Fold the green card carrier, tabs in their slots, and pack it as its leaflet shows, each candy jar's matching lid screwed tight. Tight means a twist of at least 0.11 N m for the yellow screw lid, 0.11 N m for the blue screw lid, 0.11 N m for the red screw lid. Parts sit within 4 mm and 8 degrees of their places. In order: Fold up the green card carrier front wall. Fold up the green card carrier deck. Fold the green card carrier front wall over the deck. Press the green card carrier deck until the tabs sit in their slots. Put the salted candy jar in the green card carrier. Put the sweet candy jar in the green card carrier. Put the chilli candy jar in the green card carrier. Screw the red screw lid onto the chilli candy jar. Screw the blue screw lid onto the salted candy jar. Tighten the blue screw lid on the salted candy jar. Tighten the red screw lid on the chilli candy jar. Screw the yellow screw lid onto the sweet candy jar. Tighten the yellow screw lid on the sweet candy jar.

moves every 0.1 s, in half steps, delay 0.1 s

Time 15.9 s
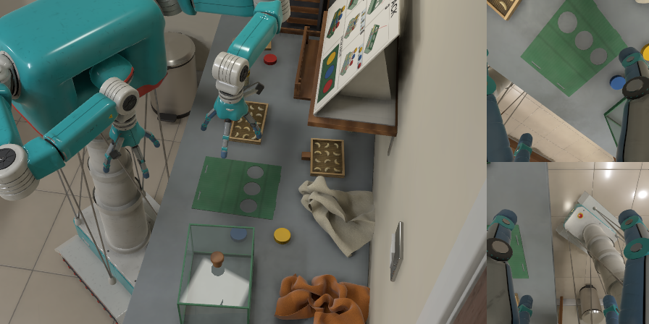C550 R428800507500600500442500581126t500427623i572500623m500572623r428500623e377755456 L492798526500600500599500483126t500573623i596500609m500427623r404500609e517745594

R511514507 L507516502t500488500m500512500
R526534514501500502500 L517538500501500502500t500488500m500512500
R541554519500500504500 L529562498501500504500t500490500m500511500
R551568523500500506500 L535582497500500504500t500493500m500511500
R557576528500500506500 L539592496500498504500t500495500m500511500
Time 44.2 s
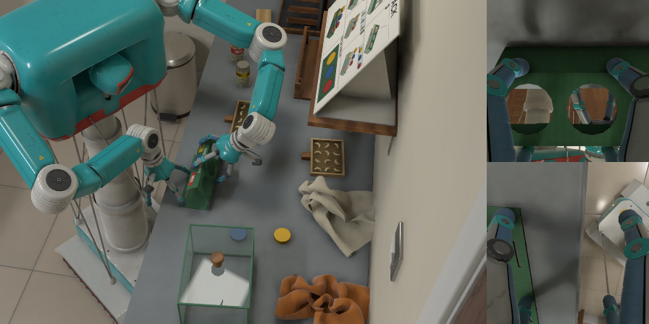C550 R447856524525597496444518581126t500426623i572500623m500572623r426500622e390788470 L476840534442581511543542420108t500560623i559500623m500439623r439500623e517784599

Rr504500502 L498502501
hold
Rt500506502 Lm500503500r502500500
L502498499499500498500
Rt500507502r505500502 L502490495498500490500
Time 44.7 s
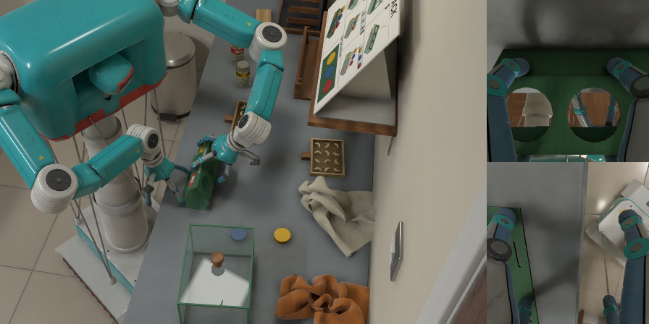C550 R447856523525597496444518581126t500426623i572500623m500572623r426500623e390788470 L476840534442581511544542420107t500560623i559500623m500440623r440500623e517784599

L504480492496500482500
L505470490497500480500m500501500
L507468491496500478500m500499500r499500500
L510466492496500478500t500499500
Rt500507503r505500502 L512466493496500478500
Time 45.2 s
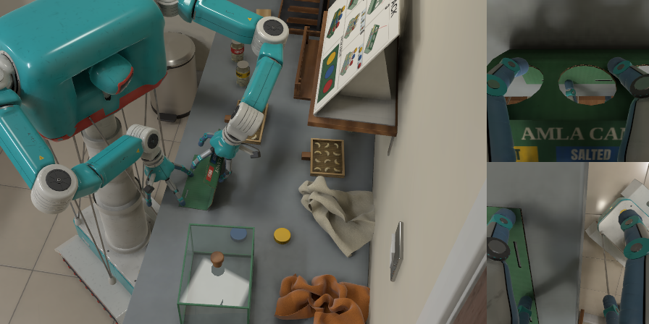C550 R447856523525597496444518581126t500426622i572500623m500572623r426500623e390788470 L479833531460591507551529419106t500560623i560500623m500441623r440500623e518776597

Rt500508503r506500502 L519464493496502478500
L528464494496502478500t500499500
L536466493497500480500
Rr506500503 L541470495497500482500
L550476496498500484500
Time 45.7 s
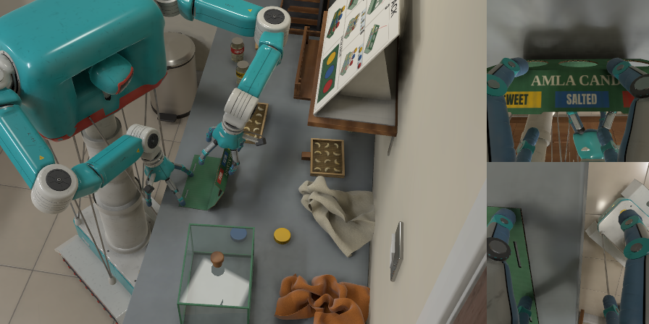C550 R447856523525597496444518581126t500426623i572500623m500572623r426500623e390788470 L487825530476597504555517418105t500559623i560500623m500441623r440500623e519767596

Rt500509503 L558482495498500488500
Rr507500503 L560488495498500490500
L562492496499500492500
L562496496498500494500
Rt500509504 L562498496498500494500
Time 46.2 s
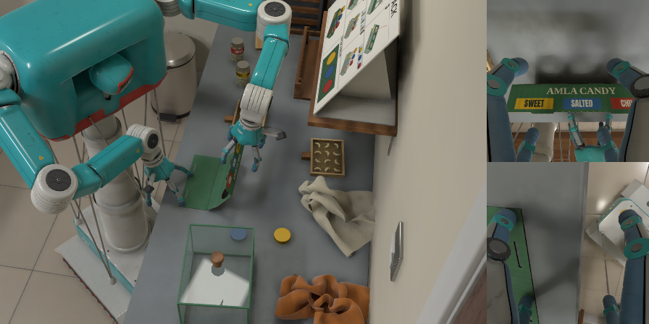C550 R447855523525597496444518581126t500427623i572500623m500572623r427500623e390788470 L503822528485599503556511418105t500559623i560500623m500441623r440500623e520764598

L554500497
L544500496499500496500
Rt500509503r507500502 L525500497
L508500499
hold
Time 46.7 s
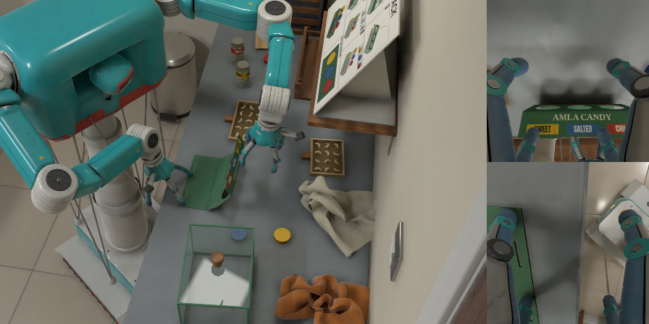C550 R447855524525597496444518581126t500427623i572500623m500572623r427500623e390788470 L513823528488599502556508418105t500559623i560500623m500441623r440500623e520764598

hold
hold
Rr507500503
hold
L498496501
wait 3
Rt500509502r508500503 L498512501502500506500
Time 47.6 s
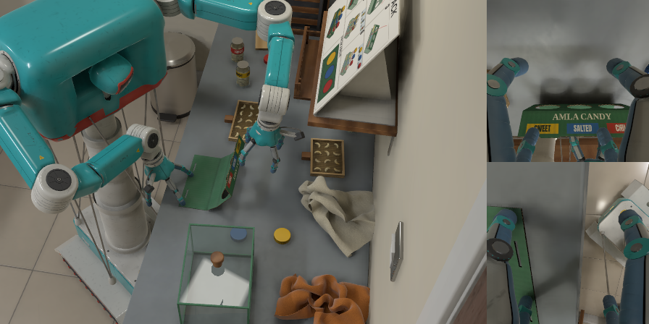C550 R447855523525597496444518581126t500427623i572500623m500572623r427500623e390788470 L513823528488599502556508418105t500559623i560500623m500441623r440500623e520763598

L494524502502500512500
L492528501503500514500
L490524502503500514500
L488518502502500510500
L488512502501500508500
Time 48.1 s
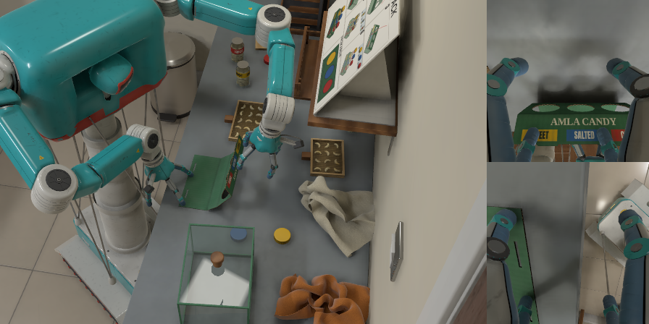C550 R447855523525597496444518581126t500427622i572500623m500572623r427500623e390788470 L510829528477597504555517418105t500559623i560500623m500441623r440500623e520768597

Rt500510504 L488506502500500506500
L490504502500500504500
L488502502500500504500
L486502503502500506500
L480500503503500507500
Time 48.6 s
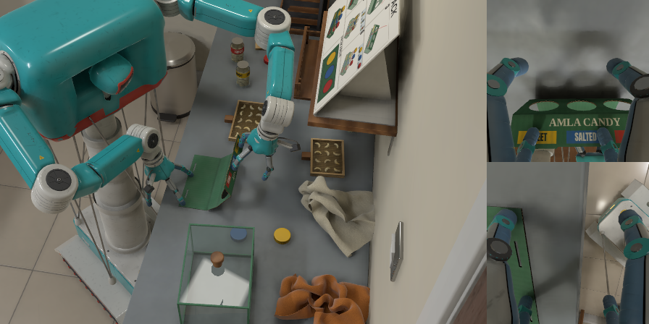C550 R447855523525597496444518581126t500427623i572500623m500572623r427500623e390788470 L507831529472596505554520418105t500559623i560500623m500441623r440500623e519770597

L478496504503500507500
L478496504500500506500
L481496505500500506500
L486496503
hold
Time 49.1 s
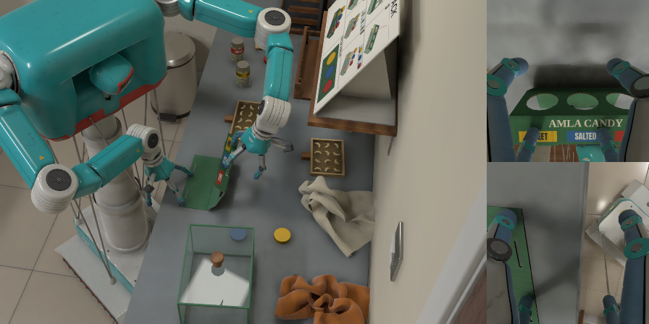C550 R447855523525597496444518581126t500427623i572500623m500572623r427500623e390788470 L501830530466594506553524419105t500559623i560500623m500441623r440500623e520771598

hold
Rr509500503
L498500501
L486498503501500504500
L472496506502500506500
L462496508502500506500
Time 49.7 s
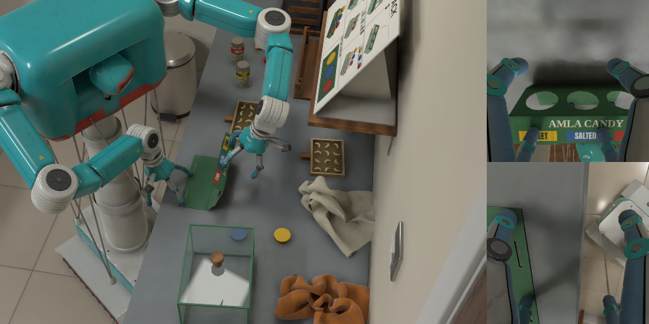C550 R447855523525597496444518581126t500427623i572500623m500572623r427500623e390788470 L497829530464593506552526419105t500559623i560500623m500441623r440500623e520771598

L459498509501500504500
L458502507501500504500
L458504507501500504500r501500500
Rt500509503 L456508508500500504500
L459512509500500504500
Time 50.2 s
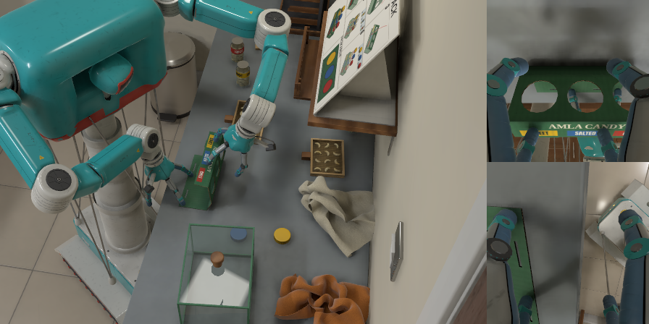C550 R447855523526597496444518581126t500427623i572500623m500572623r427500623e390788470 L487830532461592507551528419106t500559623i560500623m500440623r440500623e520773599

L464514507502500506500
L470516505503500507500
L472520504500500506500
L474520505500500504500
L478520504
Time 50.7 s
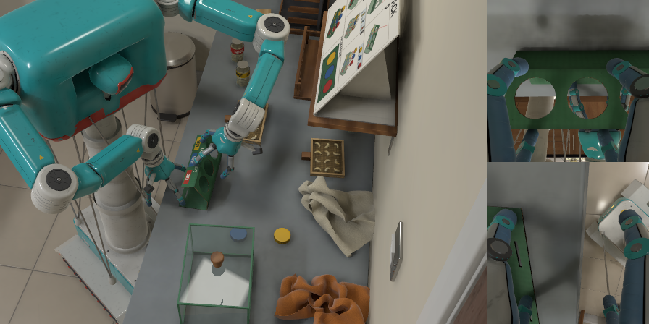C550 R447855524526597496444518581126t500427623i572500623m500572623r427500623e390788470 L477835534455589508550532419106t500559623i560500623m500439623r439500623e519777599

L482522504
L490514502
Rr509500504 Lr502500501
Lm500502500
hold
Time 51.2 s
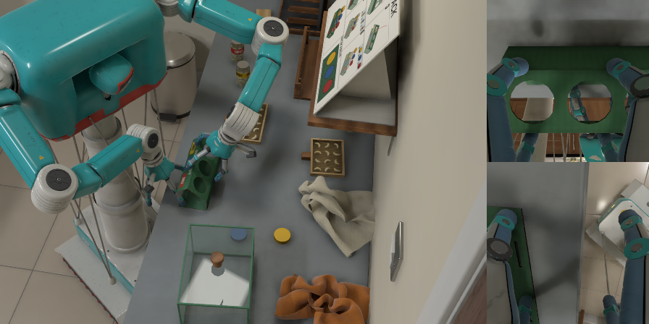C550 R447855523526597496444518581126t500427623i572500623m500572623r427500623e390788470 L475838534455589508549532419106t500559623i560500623m500439623r440500623e518779599

L503502501t500501500
Rr509500503 L500510500501502504500m500502501
L498520501502502506500r502500500
L496522501499500492500m500503501r503500500
Rt500508503 L494522502495500476500
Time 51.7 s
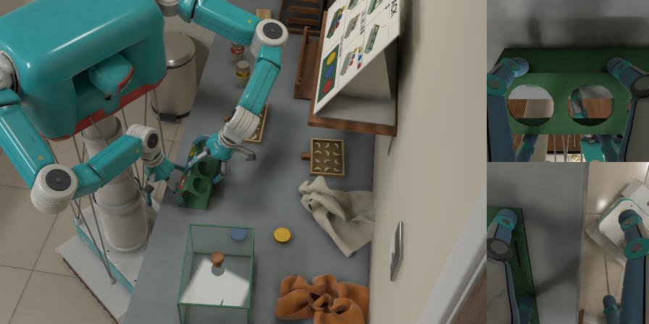C550 R447855524526597496444518581126t500427623i572500623m500572623r427500623e390788470 L474842535457590508550531419108t500561623i560500623m500439623r439500623e517781598

L493520503494502466500t500499500
L493518503493500464500r503500501
L494514500494500466500m500504501r503500501
L496512500494500468500t500497501i499500501
L498506501497500480500
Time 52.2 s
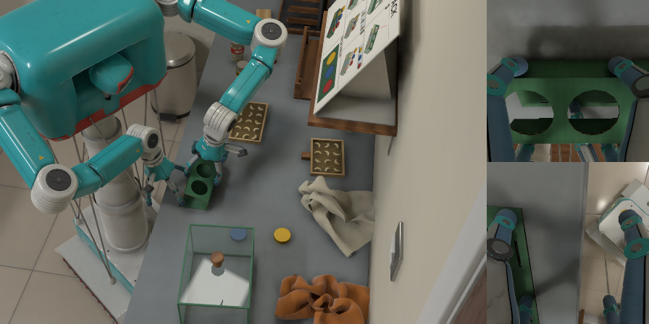C550 R447855524526597496444518581126t500427623i572500623m500572623r427500623e390788470 L473845535483598503556512418108t500561623i561500623m500440623r441500623e517778594

Li498500501
Lt500497500m500503500
Rr509500502 L500500500m500503500
R496512500
R496506500r508500502
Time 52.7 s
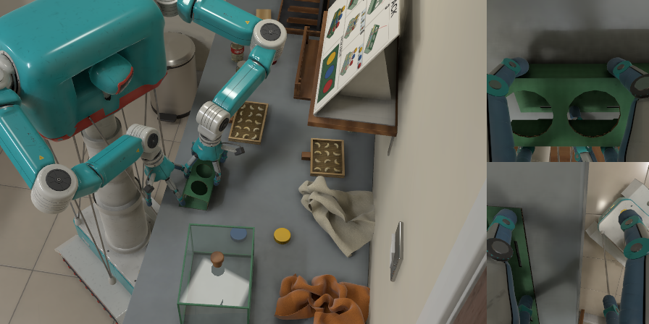C550 R447855524525597496444518581126t500427623i572500623m500572623r428500623e390788470 L473846535486599503556510418106t500560623i560500623m500441623r441500623e517777594

R494498500
R490492502r508500503
R486490503t500506502 Lt500498501i499500500
R481488501r504500502
R478484498t500501500r501500501 Lr501500500
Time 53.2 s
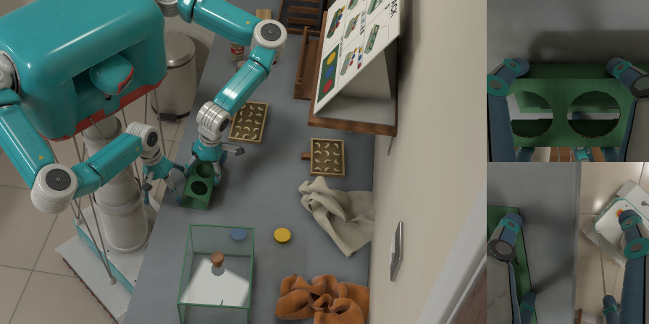C550 R443853524522597496444516581125t500434626i572500623m500572623r434500626e389787469 L473846535486599503556510418106t500560623i560500623m500441623r441500623e517777594

R474478488t500497499r495500499
R474474478t500494498r494500498
R478470459r494500498 Lt500498500
R485464442 Li499500499
R488460434t500498499
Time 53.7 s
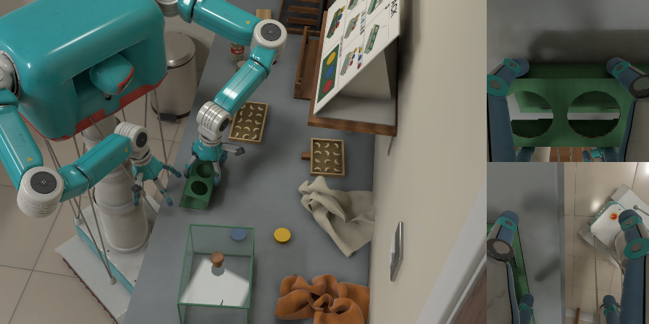C550 R438846513522597496444516581126t500428624i572500623m500572623r428500624e381781462 L473846535486599503556510418106t500560623i559500623m500441623r441500623e517777594

R492458434
R506456442 Li499500500
R520456450500502500500 Lm500502501
R533470464
R540486476 Lr501500500
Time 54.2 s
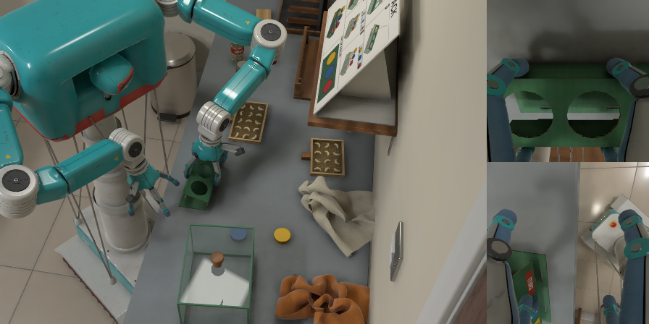C550 R441837500522597496444516582126t500427623i572500623m500572623r427500624e375771456 L473846535486599503556510418106t500559623i559500623m500440623r441500623e517777594

R537500486 Li499500501
R528510494
R515508499
hold
Lt500499500
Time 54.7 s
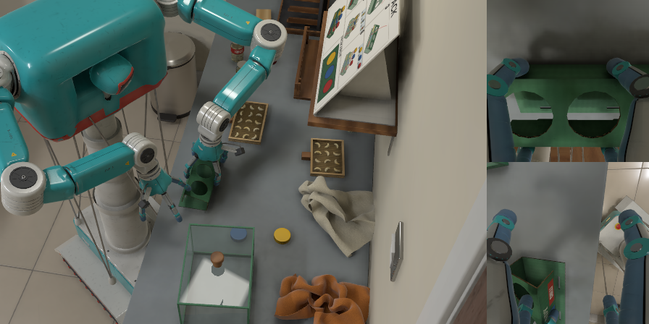C550 R448838498522598496444516582126t500427623i572500623m500572623r427500624e379772458 L473846535486599503556510418106t500560623i560500623m500440624r441500623e517777594

Lm500502500
Lt500497500i496500500m500503500r504500500
R498504501 L500498500499502498500t500491501i488500501m500511501r512500501
R496508501 Lt500486501i480500501m500519501r520500501
R496508501 L498498501m500519501
R498506501 Lt500494500i490500500m500509500r509500500
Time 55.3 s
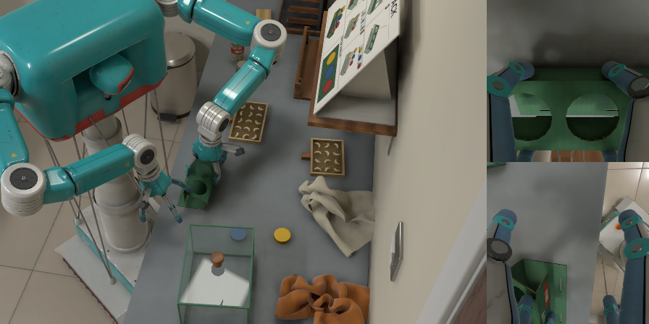C550 R447840498522597496444516582126t500427623i572500623m500572623r427500623e378773458 L473846535487599503555510417090t500553624i552500624m500449624r450500624e517777593

R496506501 L498500501499500498500t500498500i496500500m500500501r501500500
R494506502r501500500 L498502501498500494500t500501500i499500500m500496500r498500500
R493508503 L496504501497500493500t500501500i501501500m500495500r496501500
R493508503 L496506501499500492500t500501500i503501500r496501500
R494508502r503500501 L498508501499500492500t500501500i503501500m500497500r496501500
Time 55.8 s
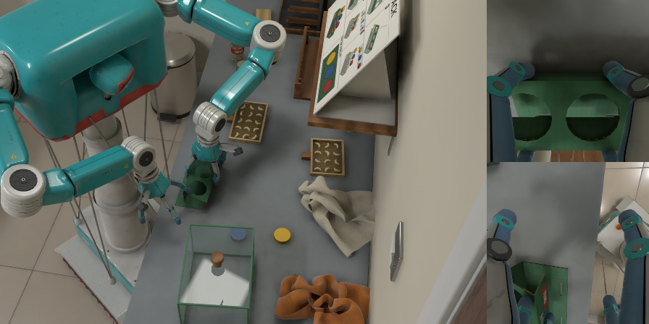C550 R446842498522597497444516582126t500427623i572500623m500572623r426500622e377774458 L473848535492600502556506417098t500556624i555500624m500444624r444500624e516778592

R494510502 L498508501499500492500t500501500i503501500m500497500r498501500
R494510502r503500501 L496506501498500490500t500501500r499501500
R494508502 L496506501498500490500t500501500r500501500
R494508502r503500501 L496506501497498493500i501500500r500501500
R496506501 L498506501497498493500
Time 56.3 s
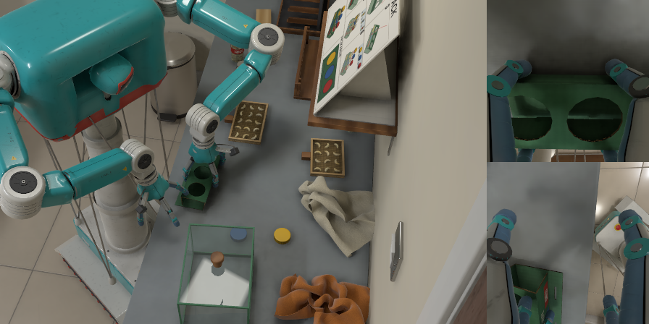C550 R445844499522597497444516582126t500427623i572500623m500572623r427500623e377776458 L472850535499600500556500417103t500558624i557500624m500442624r442500624e515778590

R496506501 L498506501500500494500t500498500i498500500m500502500r503500500
R496506501 L498504501500500494500t500495500i493500500m500506500r508500500
Rr504500502 Lt500494500i491500500m500509500r511500500
Lt500496500i493500500m500506500r508500501
Rr505500503 Lt500499500i497500500m500502500r505500501
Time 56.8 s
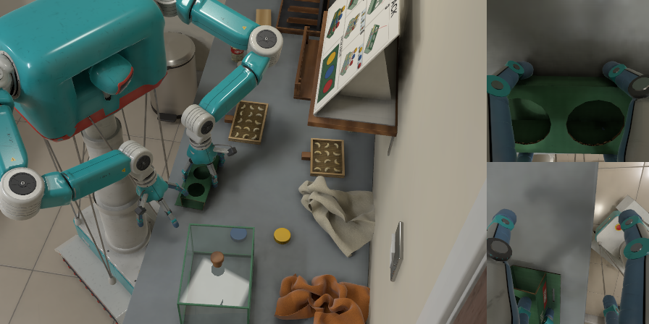C550 R445845499523597497445516582126t500427623i572500623m500572623r426500622e376777458 L472851535503600499556497417095t500554623i554500623m500445624r443500623e514779589

Rr506500502 Lt500501500i500500501m500499500r503500501
Rr506500502 Lt500501500i501500500r502500500
Rr506500502 L503500501500500500500t500499500i499500500r501500500
L504500500500502500500t500499500i499500500r499500500
Rr506500503 L506498500500504500500t500501500i501500500m500499500r499500500
Lt500503500i503500500m500497500r497500500
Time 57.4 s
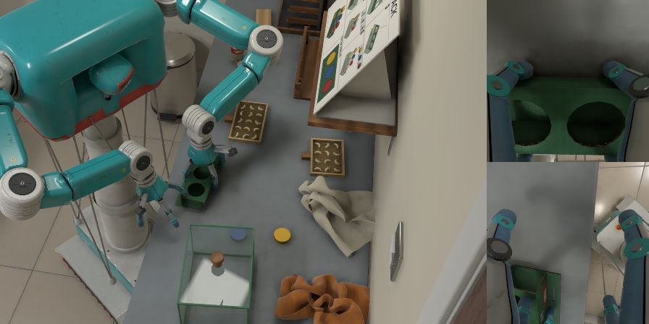C550 R445845499523597497445516582126t500427623i572500623m500572623r426500622e376777458 L473851535503600499554498416099t500556623i555500623m500444624r441500623e514779589

R496506501r507500503 L502498499t500504500i504500500m500497500r497500500
R496508501 Lm500497500
R494510502r508500503 Lt500501500r498500500
R493510503497498503500r509500504 Lm500499500r499500500
R491508504r510500504 Lt500501500i503500500r501500500
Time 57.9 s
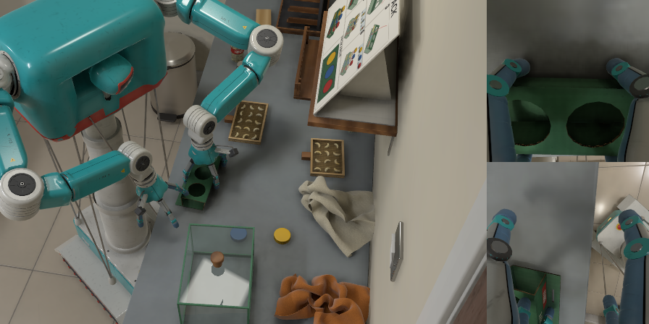C550 R445846499524597497445516582126t500427623i572500623m500572623r424500622e375777458 L473851535503600499554498416105t500559623i559500624m500440624r438500623e514779589

R491508504r511500504 Lm500499500r501500500
R491508504r513500505
R491506504 Lt500501500
R491506504r514500505
Rr515500505
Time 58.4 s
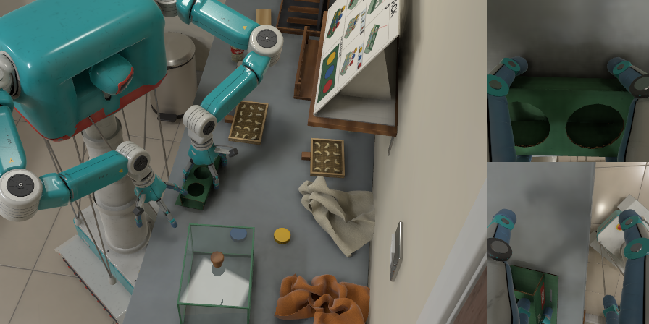C550 R444846499525597497445517582126t500427623i572500623m500572623r424500622e375777457 L473851535503600499554498416108t500561623i561500624m500439624r438500623e514779589

Rr516500505
hold
Rr516500506
Rr516500506
Rr517500506 L501496504499502498500r502500501
L502494510498506494500
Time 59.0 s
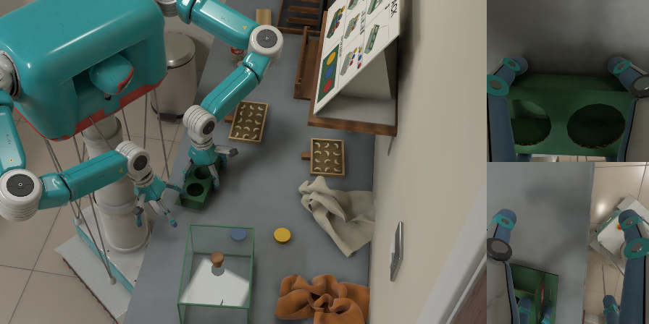C550 R444846499525597497445517582126t500427623i572500623m500572623r425500622e375777457 L473851535503600499554497416108t500561623i561500624m500439624r438500623e514778589

Rr518500506 L500494513498508490500
L500496513498508490500
L502500510
Rr518500505 L502506506499502498500r500500499
R496510500 L499510503r499500500
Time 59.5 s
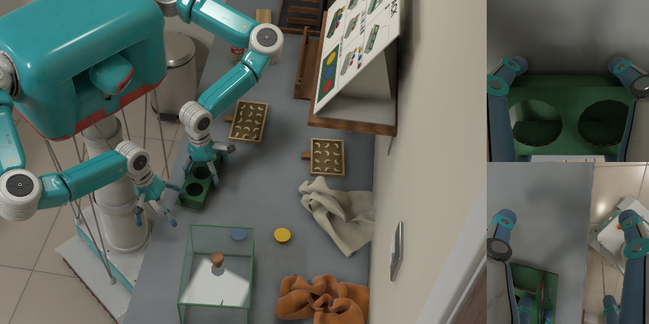C550 R444845499525597497444517582126t500427623i572500623m500572623r426500623e375777457 L474851537510599497549493413108t500561623i561500624m500439624r439500624e515778590

R496512500 L498508501r499500500
R493512498 L498510501r499500500
R491512499
R490512502 Lm500501500r498500500
R490512502
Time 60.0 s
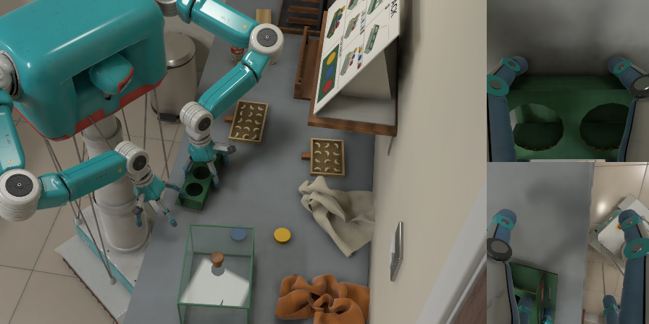C550 R443846499526597498445517582126t500427623i572500623m500572623r426500623e374778457 L474851537509600497548493413109t500561623i561500624m500439623r440500623e515778590

R488510502 Lr497500500
R488510502r519500506 L501508502
hold
Lr496500500
R492510501r520500506 Lm500502501
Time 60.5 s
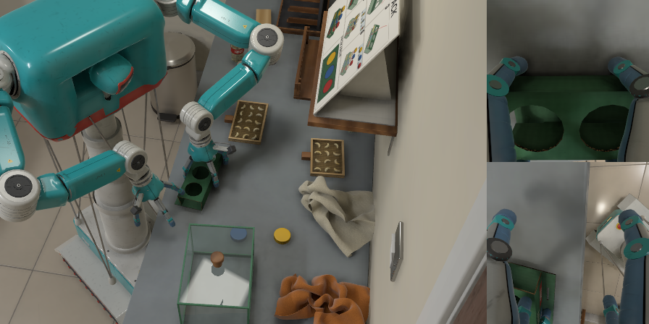C550 R442846500525597497445517582126t500427623i572500623m500572623r425500622e374778457 L473852537509600497548493413109t500561623i561500624m500439623r439500623e515778590

hold
Rr521500506
L501504502r496500500
R494510500r522500506 L501496502m500502501
L498492501501502497500
Rr522500506 L498490501499502498500
R496510500 L494490502
L493494503m500499500r502500500
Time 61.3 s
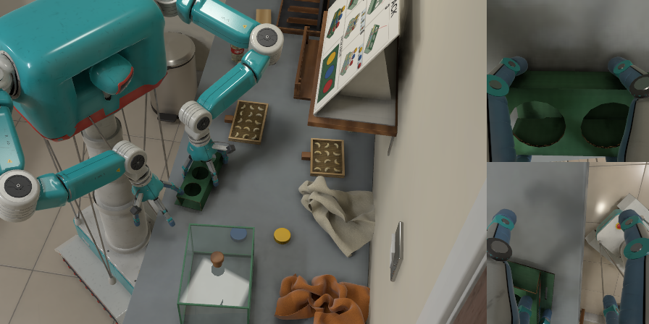C550 R442846500525597498444516581126t500427623i572500623m500572623r428500623e374778457 L473850538510599497548493412107t500561623i561500624m500440624r435500623e515777590

L492498501r503500500
L494502500
L496506501m500499499e498498494
Rr519500505 L498508501
Rr518500505 L500508500
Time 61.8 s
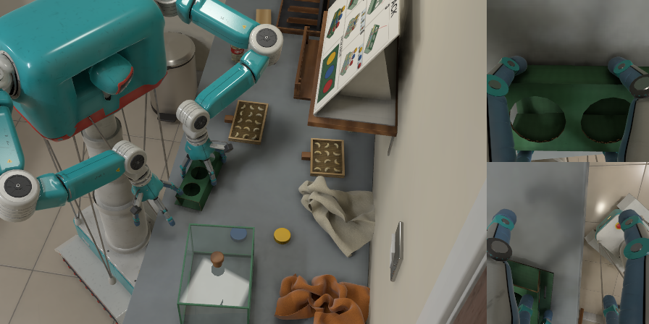C550 R442846500525597498444516581126t500427623i572500623m500572623r429500624e373778457 L472851538510599497548492412108t500561623i562500623m500439623r438500623e515777589

L500506500i499500500
Rr516500505 L500506500
hold
Rr515500504
Rr514500504 Lm500500501
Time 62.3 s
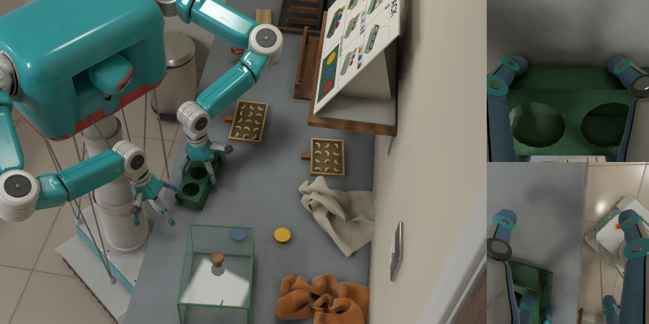C550 R442846500525597498444516581126t500427623i572500623m500572623r430500625e373778457 L472852538509600497547493412109t500561623i562500623m500439623r438500623e515778589

hold
Rr513500503
R500508496r512500503
R502506495 Lr500500501
R504506494r511500503
R505506496r510500503 L501502502
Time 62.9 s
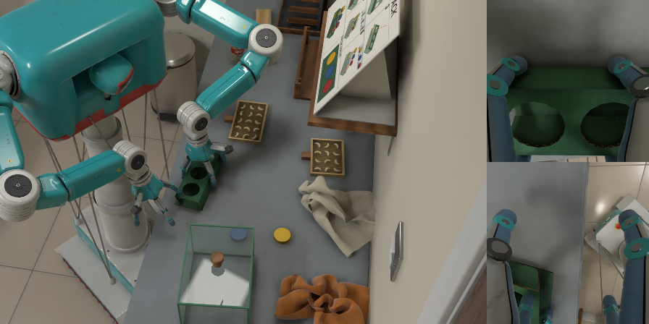C550 R442846500525597498443516581126t500427623i572500623m500572623r430500624e374777457 L472852538509600497547493412109t500561623i562500623m500439624r438500623e515778589

L500498500499502498500
Rr509500503 L500494500
L500490500
Rr508500503 L502490499
L504494499
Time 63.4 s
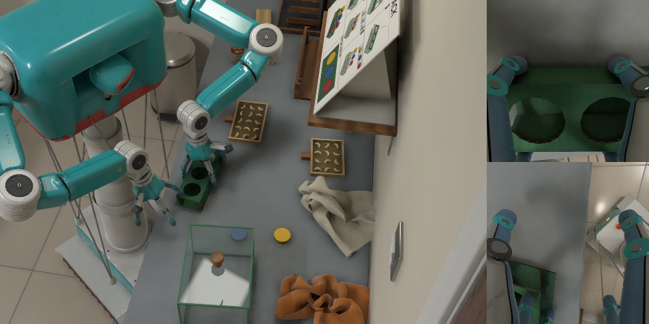C550 R443846500525597498444516581126t500427623i572500623m500572623r429500624e374777457 L472850537510599497546493412109t500561623i562500623m500439624r438500624e515777589

Rr508500503 L506500498
L504504499r500500499
Rr508500503 L501506502m500500499
L498508501t500501500
L500506500
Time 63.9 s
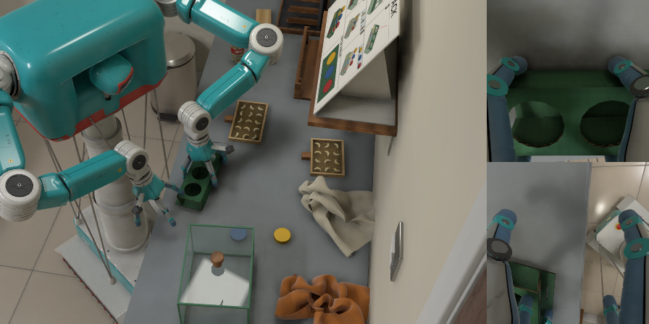C550 R443846500525597497444516581126t500427623i572500623m500572623r428500623e374777457 L473851537510599497546493412109t500561623i562500623m500438623r439500623e515777589

hold
hold
R500504500 Lm500500501
R500502500r508500503 Lr499500501
R500502500
R500502500
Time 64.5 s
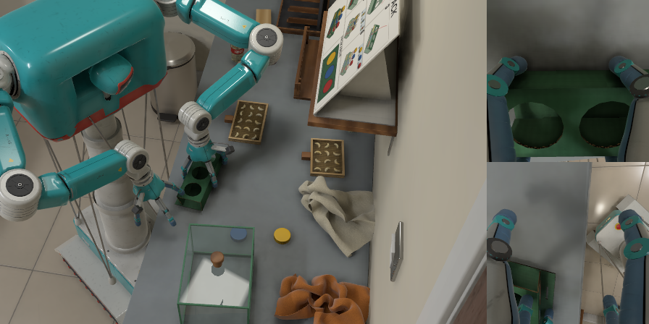C550 R443845500524597497444516581126t500427623i572500623m500572623r428500624e375777457 L473852537509600497546493412110t500562623i562500623m500438623r439500623e515777589

R500500500r507500502
R499500498
R499500498r505500501
R499498498
Lr498500500
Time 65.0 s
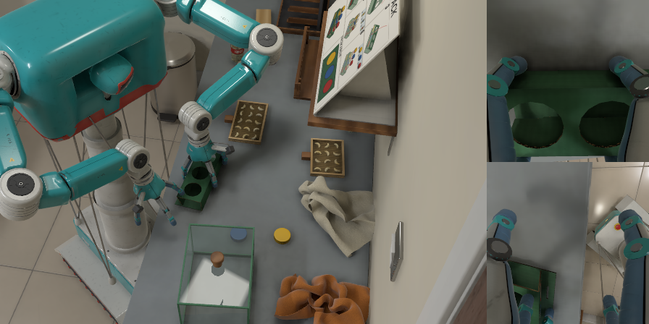C550 R443845500523597497444516581126t500427623i572500623m500572623r429500624e375777457 L473851537509600497546493412110t500562623i562500623m500438623r439500624e515777589

Rr504500502
hold
Rr503500502
R498498501r504500501 Lr498500499
Rr504500501
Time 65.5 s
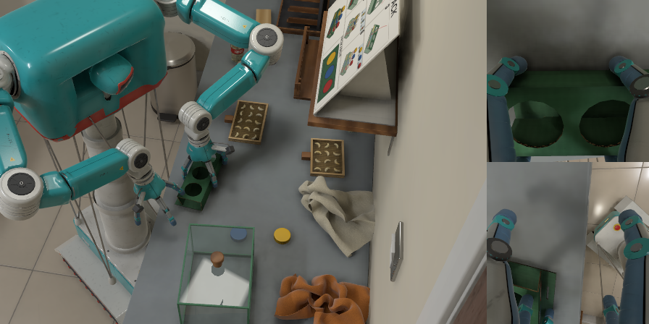C550 R443845500523597496444516581126t500427623i572500623m500572623r428500624e376777458 L473851537509600497546493412110t500562623i562500623m500438623r439500623e515777589

Rr503500501
R500498500
R500496500 Lm500501500
R500496500
R498496501r503500501 Lr499500500
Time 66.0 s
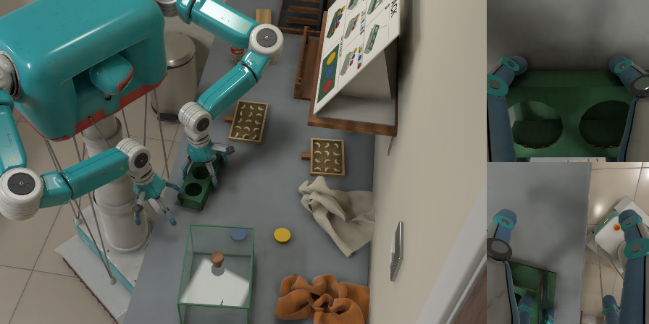C550 R443844500523597496444516581126t500427623i572500623m500572623r428500623e376776457 L473852537509600497547493412111t500562623i562500623m500438623r438500623e515777589

R498494501
hold
hold
R500496500r498500499 Lr500500501
Lm500502501
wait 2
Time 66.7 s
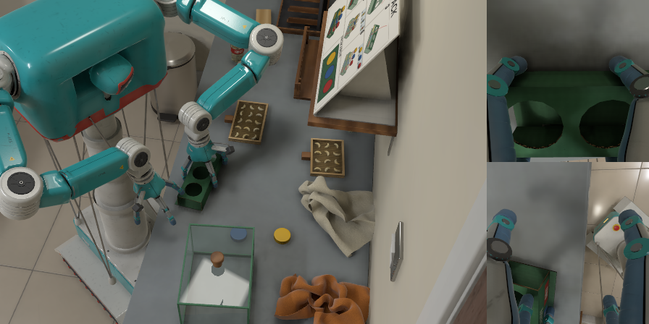C550 R443844500522597496444516581126t500427623i572500623m500572623r428500623e376776457 L473852537509600497547493412111t500562623i562500623m500438623r438500623e515777589

R498502501r499500500
R498506501
R498508501
R499508503
R499510503 Lt500499500
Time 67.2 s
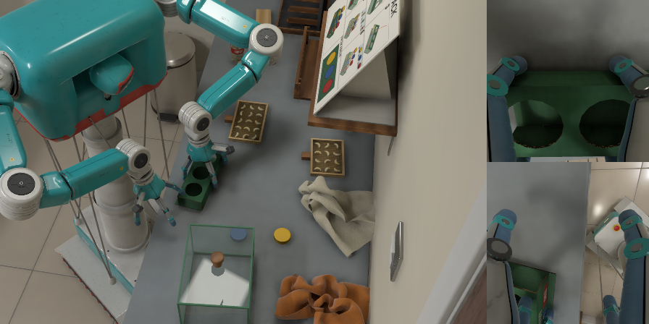C550 R443845499523597496444516581126t500427623i572500623m500572623r426500622e375777457 L473852537509600497547493412111t500562623i562500623m500438623r438500623e515777589

R498510501r502500501
R498510501
Rr503500501
Rr504500502
Rr505500502 Lm500503501r501500500
Lt500505500i505500500m500498501r496500500
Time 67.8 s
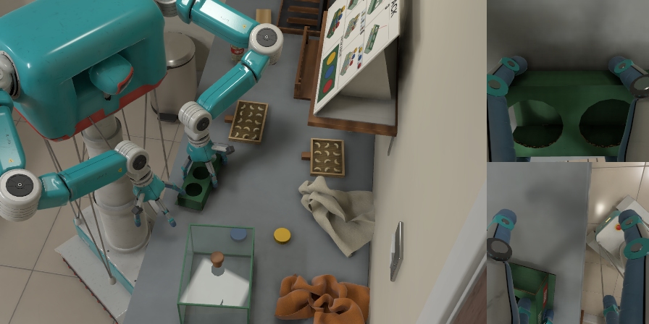C550 R443846499524597497444517581126t500427623i572500623m500572623r425500622e375777457 L473852537509600497547493412110t500562623i562500623m500438623r438500623e515777589

Rr506500503 Lt500509500i508500500m500494501r491500500
Rr506500503 Lt500509500m500492500r490500499
Rr507500503 Lt500503500i503500500m500492499r495500499
Lm500494499r501500500
Rr508500503 Lm500495499
hold
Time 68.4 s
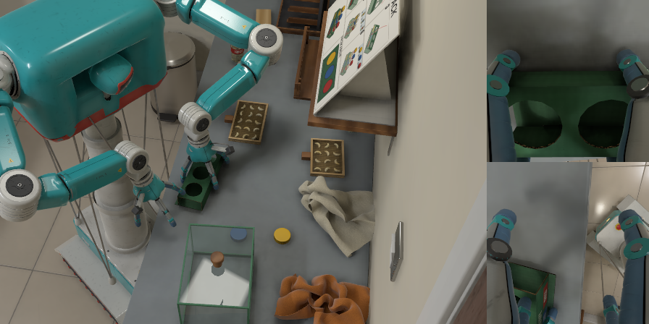C550 R443846499525597497444516581126t500427623i572500623m500572623r425500622e374777457 L473852537509600497546493412126t500570623i569500623m500429623r430500623e515778589

Rr508500503 Lm500497499
Rr508500503 L501498502m500499499
Rr509500503 L501486502
R498506501 L501474502m500501500r502500501
R498498501r509500504 L500466500m500502500r501500500
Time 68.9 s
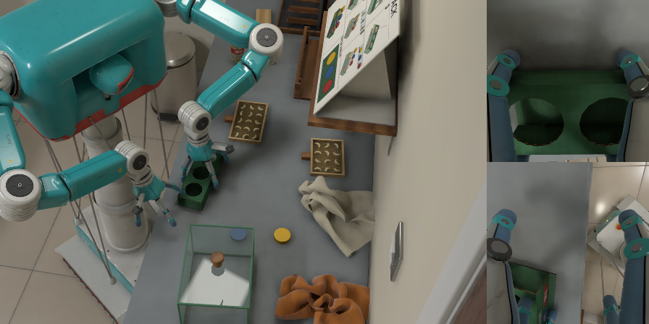C550 R443846499525597497444516581126t500427623i572500623m500572623r426500622e375777457 L473849537510599497546493412126t500570623i569500623m500428623r431500623e515776589

R496490501 L500464500m500503501
R498484501 L498466501
R498482501 L498470501r499500500
R498486501 L498482501
Rr496500498 L499494503
